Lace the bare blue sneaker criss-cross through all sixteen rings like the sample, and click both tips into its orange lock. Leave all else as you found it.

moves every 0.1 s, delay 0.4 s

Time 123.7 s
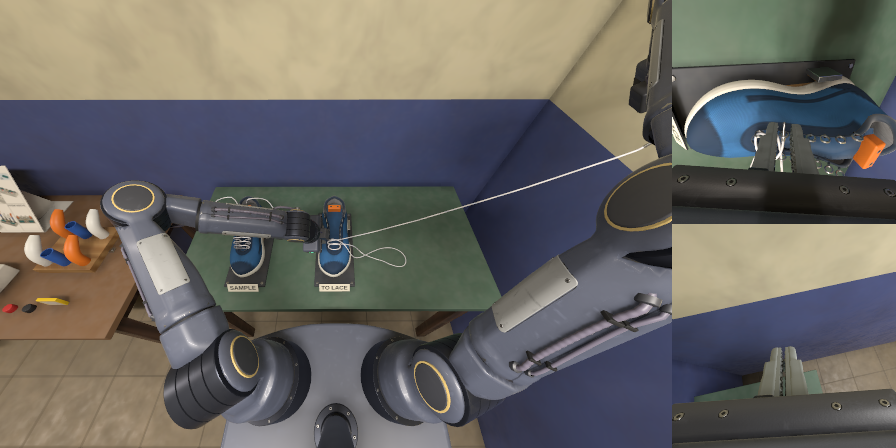C554 R645553333564577491486500401003e575532272 L491665352524587542500456590013e406582315 E500554

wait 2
L501506501500498500500
L502511504501497500500
L503511504
L502507503
L501505501
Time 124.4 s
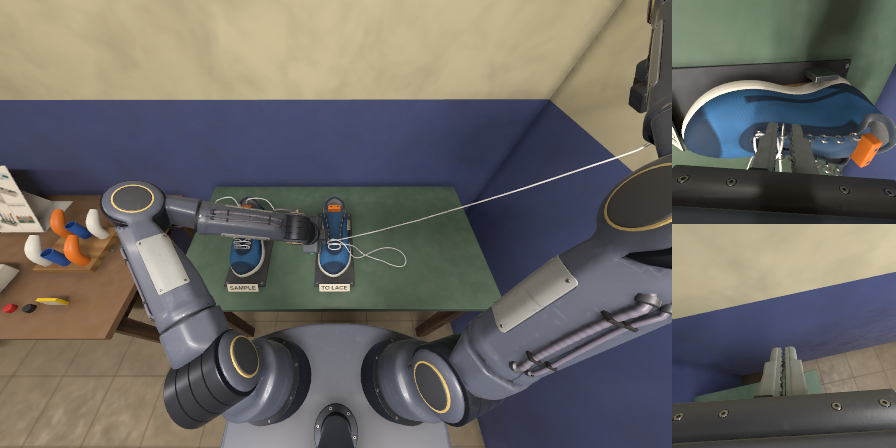C554 R645553333564577491486500401003e574532272 L491665352523587542500456590013e407583316 E500554

L500503501
hold
hold
L500499499500500500487
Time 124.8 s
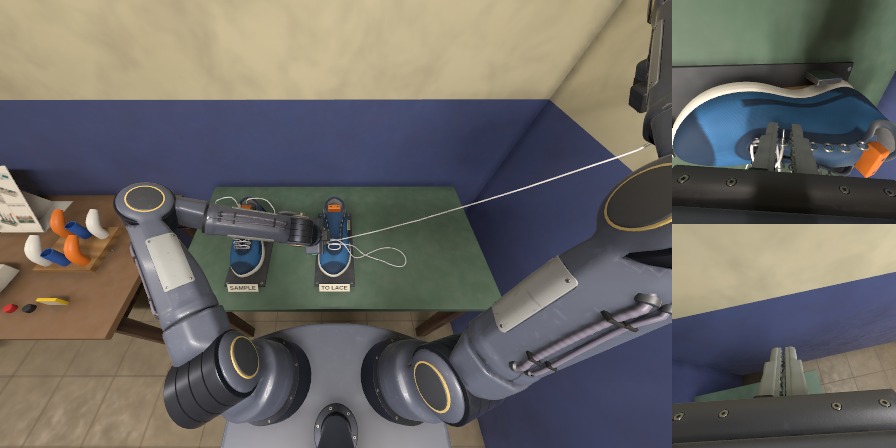C554 R645553333564577491486500401003e574532271 L492670354522587544498456590013e408586318 E500554

hold
hold
hold
hold
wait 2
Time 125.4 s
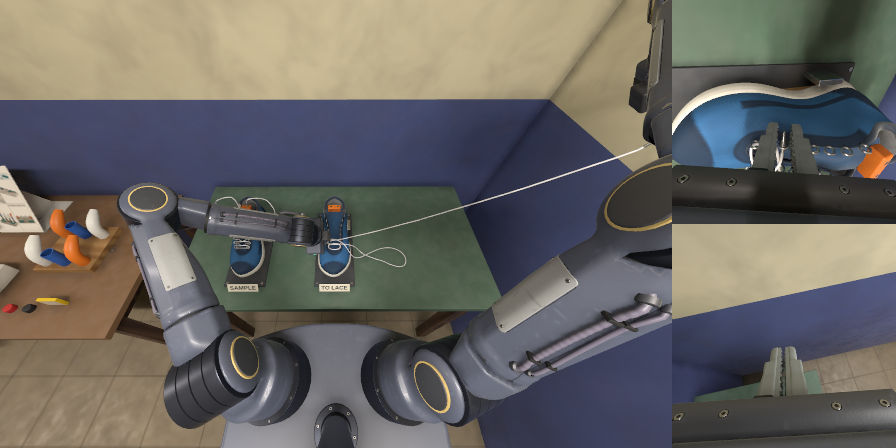C554 R645553333564577491486500401003e574532271 L492670354522587543498456590006e408586318 E500554

hold
L488500499499499501500
L477501498497498501500
L470503496492496503500e484493487
L469507493487494505500
L469510491483492506500
